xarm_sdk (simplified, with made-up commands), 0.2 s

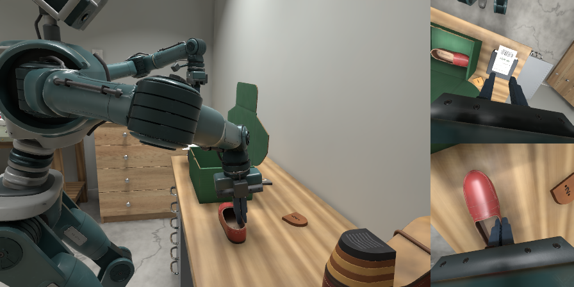R 456 -272 29, 14 -3 -99, 97 -21 14, 2. L 465 225 257, 0 0 -100, 0 100 0, 30. Base. Camera 176 -849 387, 32 91 -25, 95 -32 3
right.set_servo_cartesian([456.2, -271.9, 28.7, 171.7, 0.2, 77.8])
right.set_gripper_position(18)
left.set_servo_cartesian([465.2, 225.4, 257.5, 179.8, -0.1, 179.9])
left.set_gripper_position(235)
base.move(0.0, 0.0, 0.0)

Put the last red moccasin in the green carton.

right.set_servo_cartesian([453.3, -269.8, 51.2, 171.4, 0.2, 77.7])
right.set_gripper_position(0)
base.move(-0.1, 0.1, 0.0)
